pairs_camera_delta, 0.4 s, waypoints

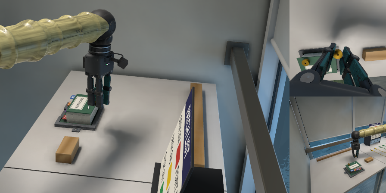R -140 8 1460, -6 92 38, -47 31 -83, 22. Base. Camera 698, 6 -92 -39

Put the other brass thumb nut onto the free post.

position x=-29 y=-8 z=+26 rotation rx=+2.8 ry=-39.0 rz=-16.4 grip=-4 | base forward=+0 left=+0 turn_left=+0.0
